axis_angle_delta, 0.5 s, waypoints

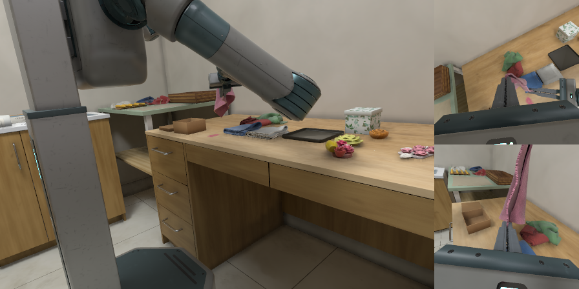R 539 65 912, 50 76 -41, 84 -54 0, 3. L 576 136 1125, 58 -2 -81, -25 -96 -15, 3. Base. Camera -209 -832 962, 59 77 -23, 78 -62 -9

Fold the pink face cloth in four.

right position: -2.4 -6.6 1.9; rotation: -0.88 0.21 0.44 11.8; gripper: 0.3
left position: -2.8 -2.1 -0.2; rotation: -0.46 0.62 0.64 13.8; gripper: 0.3
base: 0.0 0.0 0.0
